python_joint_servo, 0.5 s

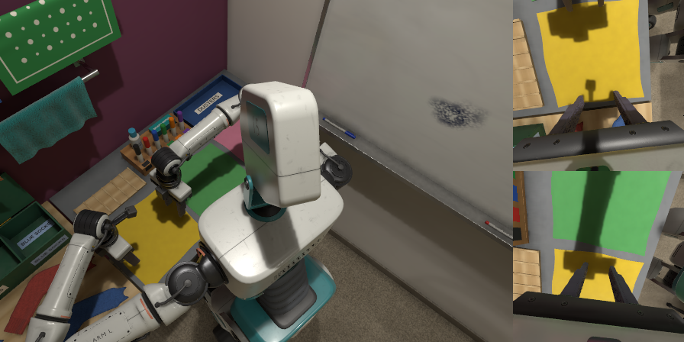R joints 103 -7 -97 91 -76 79 -7, 335 126 803, -1 5 -100, -98 -21 0, 51. L joints 107 89 -100 137 -83 91 -29, 293 323 802, 2 -6 -100, -98 -22 0, 72. Torso joints 206. Base. Camera -144 276 1799, 36 -39 -85, -63 -77 8
right.servo_j([1.801, -0.115, -1.685, 1.583, -1.333, 1.378, -0.116])
right.gripper.move(0.051)
left.servo_j([1.862, 1.550, -1.740, 2.393, -1.447, 1.591, -0.506])
left.gripper.move(0.072)
torso.move(0.206)
base.move(0.000, 0.000, 0.000)

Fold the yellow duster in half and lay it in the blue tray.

right.servo_j([1.768, -0.124, -1.744, 1.586, -1.367, 1.320, -0.111])
left.servo_j([1.792, 1.555, -1.788, 2.399, -1.533, 1.512, -0.513])
left.gripper.move(0.050)
